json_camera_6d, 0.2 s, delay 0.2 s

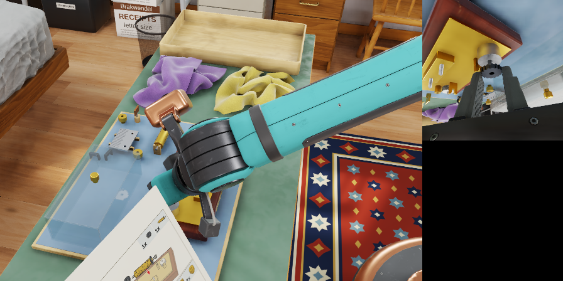R -73 95 773, -35 34 87, -80 37 -47, 25. Camera 662, 2 -76 -65
{"arm": {"position": [-0.073, 0.095, 0.773], "rotation": [0.485, 0.863, -0.138, -0.800, 0.375, -0.470], "gripper": 0.025}}

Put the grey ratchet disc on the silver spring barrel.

{"arm": {"position": [-0.073, 0.105, 0.781], "rotation": [0.487, 0.862, -0.142, -0.800, 0.374, -0.470], "gripper": 0.020}}
